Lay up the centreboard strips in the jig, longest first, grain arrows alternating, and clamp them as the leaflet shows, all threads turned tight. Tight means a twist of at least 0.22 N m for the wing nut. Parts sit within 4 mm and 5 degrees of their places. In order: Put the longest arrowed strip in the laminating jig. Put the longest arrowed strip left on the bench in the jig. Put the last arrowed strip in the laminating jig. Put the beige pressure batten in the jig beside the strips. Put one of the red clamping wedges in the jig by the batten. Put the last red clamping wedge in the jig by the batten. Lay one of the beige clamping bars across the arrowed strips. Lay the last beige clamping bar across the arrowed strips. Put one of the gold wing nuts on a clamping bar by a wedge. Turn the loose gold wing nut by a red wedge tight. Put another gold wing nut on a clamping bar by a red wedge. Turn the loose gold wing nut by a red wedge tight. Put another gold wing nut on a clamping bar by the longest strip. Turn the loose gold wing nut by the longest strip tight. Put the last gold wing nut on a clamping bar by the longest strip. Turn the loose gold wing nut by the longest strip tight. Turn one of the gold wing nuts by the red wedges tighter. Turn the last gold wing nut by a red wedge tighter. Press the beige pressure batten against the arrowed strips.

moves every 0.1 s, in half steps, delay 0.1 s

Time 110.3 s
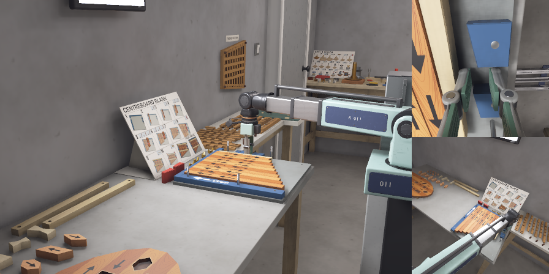C515 R541633700500600500543500590022e560577683

R500468500
R500476500
hold
hold
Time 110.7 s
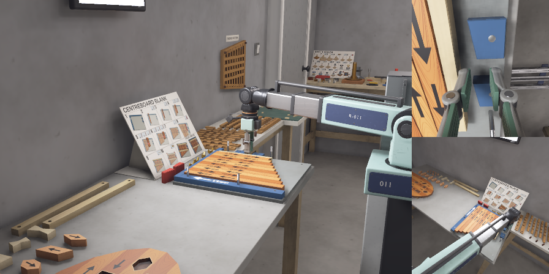C515 R541629700500600500543500590022e560573683

hold
R485492490500500500540
R465486480500502500540
R433484459500504500540
R407486443500506500530
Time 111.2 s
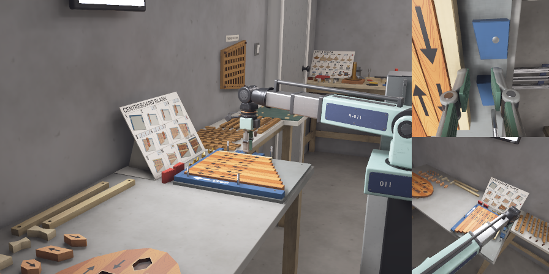C515 R538628698500600500543500590045e555571681

R388488428500506500500
R378490422500508500500
R373494418500508500500
R372496417499508502500
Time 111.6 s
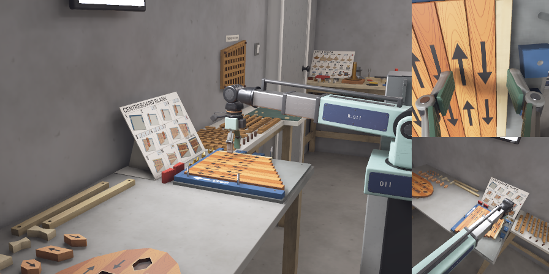C515 R519626686500600500547500588062e537570671

R372498417499506502500
R373498418499506502500
R373498418500506500500
R373500418500508500500
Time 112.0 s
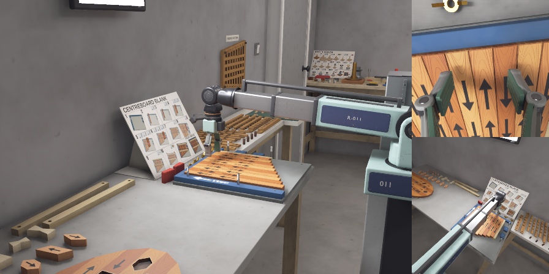C515 R498625672500600500550500586063e517569659

R376500421499508502500
R385500426499506502500
R407498440499504502500
R433498456
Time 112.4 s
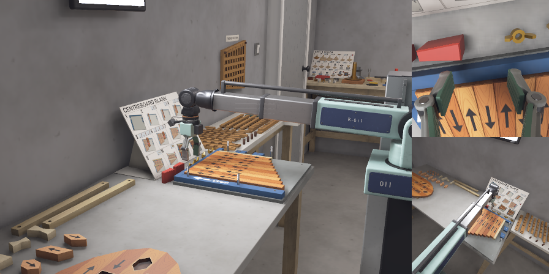C515 R477625659500600500554500584064e498569649

R460500476
R482500488499502502500
hold
hold
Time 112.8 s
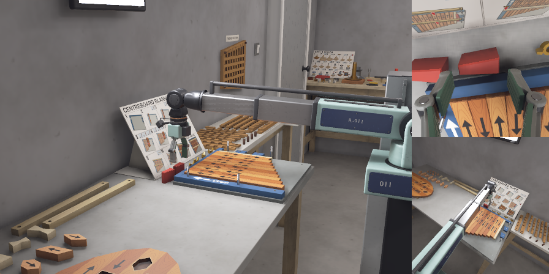C515 R470625654500600500555500584064e494569646

hold
R500514500
R500530500
R500542500
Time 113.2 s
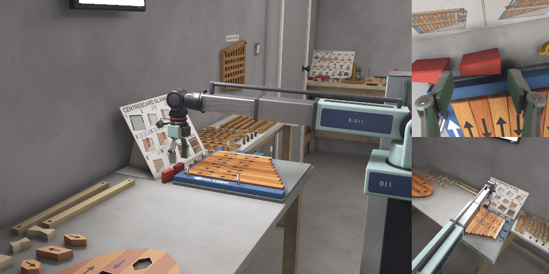C515 R470627654500600499555501583063e494571647

R499542502
R500528500
R500514500
hold
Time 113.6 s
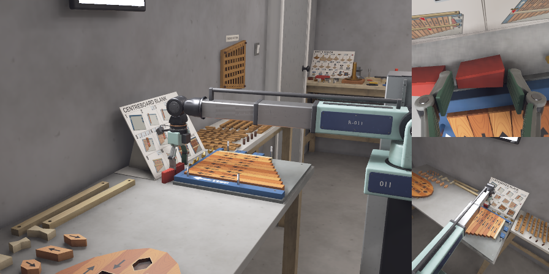C515 R470632654500600499555501583064e494576647

hold
hold
R500500500501500498479
hold
hold
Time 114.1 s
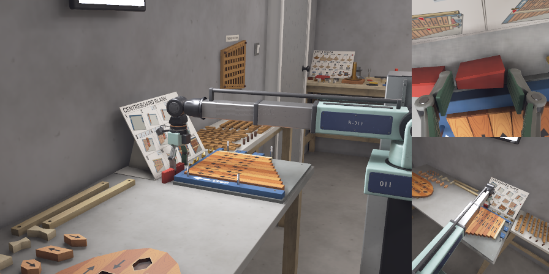C515 R470633654500600500555500583062e494576646

hold
hold
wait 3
R502476501
R508450506500504500500
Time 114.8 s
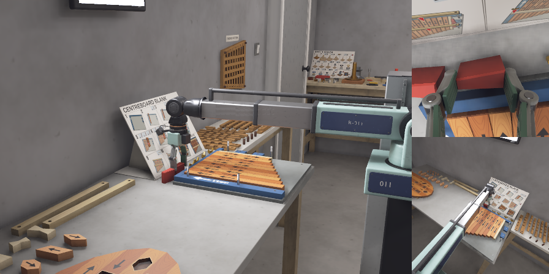C515 R470631654500600500555500583053e494575646

R532418521502518501500
R561404539500538500500
R593412560500558500500
R615430574500572500500
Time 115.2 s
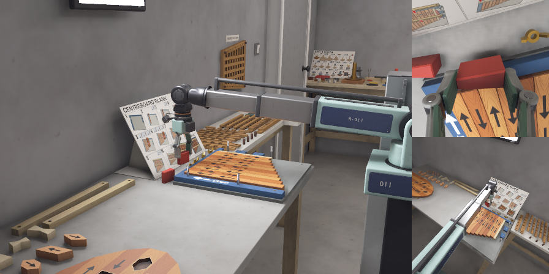C515 R478617660500600500569500572053e502563651

R629454586500580500500
R636472589500584500500
R638484590500586500500
R639492592500586500500
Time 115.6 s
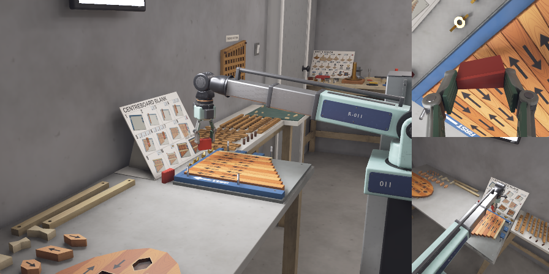C515 R501611675499600500595501531053e523557663

R639498592501588498500
R638500590501586498500
R628506583501580498500
R612518572500570500500
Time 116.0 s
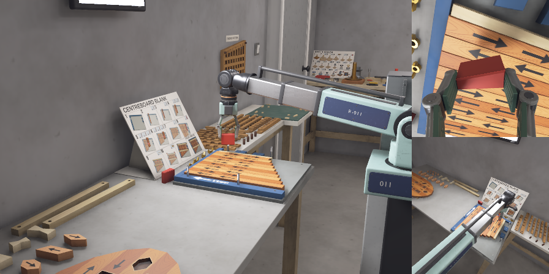C515 R524611690500600500598500481053e544557675

R581554552500552500500
R552588534500534500500
R526598519
R510582510501506498500
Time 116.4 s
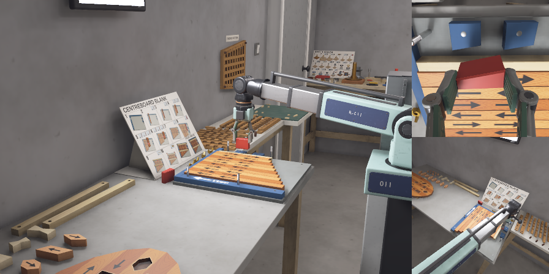C515 R535623698499600500591500458053e554568681

R492552507
R479526506
R471510510500500500500
R471502510
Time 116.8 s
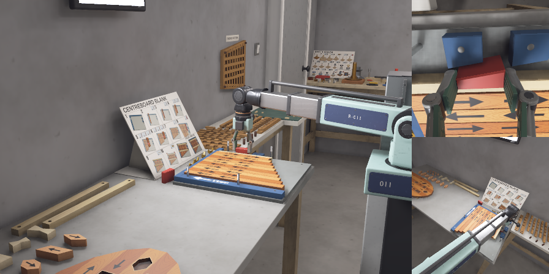C515 R533629699500600500591500457053e552573682

R474500510
R481500508
R488500506
hold
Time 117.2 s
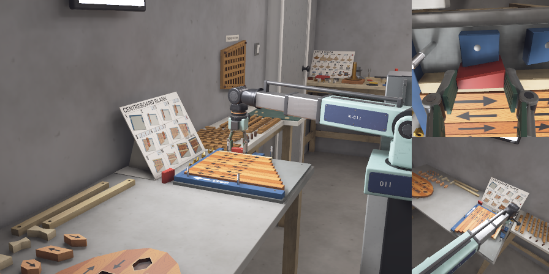C515 R529629700500600500590500457053e548573684

hold
hold
R500500500500500500511
hold
hold
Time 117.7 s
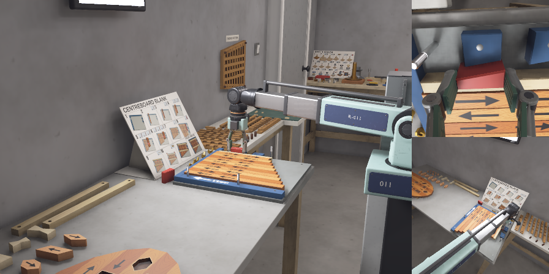C515 R529630700500600500590500457056e548573684

hold
R500498500
R497482497500498500500
R489466488500492500500
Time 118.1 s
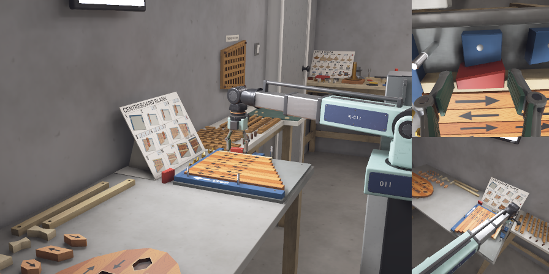C515 R529629700500600500590500457064e548573684

R460460463500478500500
R430466434500462500500
R402476408500448500500
R389486398500440500500
